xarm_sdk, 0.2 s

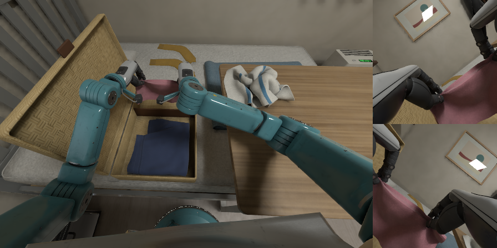R 652 -29 289, 54 5 -84, 84 -12 53, 0, tips 15 33 124, 21 49 125, 4 46 125. L 676 134 290, 51 -20 -84, -84 12 -53, 0, tips 16 -34 124, 22 -50 126, 4 -49 126. Base. Head -5 58. Camera 211 -6 667, 53 -5 -85, -9 -100 0
right.set_servo_cartesian([651.9, -29.4, 288.7, 148.0, -6.1, 85.4])
right.set_gripper_position(0)
right.move_thumb(15.2, 32.9, 124.5)
right.move_index(21.2, 48.5, 125.1)
right.move_middle(3.7, 46.4, 125.2)
left.set_servo_cartesian([675.7, 133.7, 290.5, -147.6, -6.0, -102.0])
left.set_gripper_position(4)
left.move_thumb(16.5, -34.2, 124.4)
left.move_index(22.1, -50.2, 125.7)
left.move_middle(3.7, -49.2, 126.2)
base.move(0.0, 0.0, 0.0)
head.move(-5.1, 58.0)

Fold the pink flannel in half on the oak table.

right.set_servo_cartesian([651.9, -29.4, 282.7, 147.9, -6.1, 85.4])
right.move_thumb(19.8, 71.8, 105.6)
right.move_index(18.0, 23.7, 111.4)
right.move_middle(5.7, 34.0, 117.4)
left.set_servo_cartesian([675.7, 133.7, 284.5, -147.6, -6.0, -102.0])
left.set_gripper_position(0)
left.move_thumb(20.1, -72.0, 105.5)
left.move_index(17.0, -22.9, 110.2)
left.move_middle(5.3, -35.3, 118.0)
base.move(-0.1, -0.2, 0.0)
head.move(-5.2, 58.0)
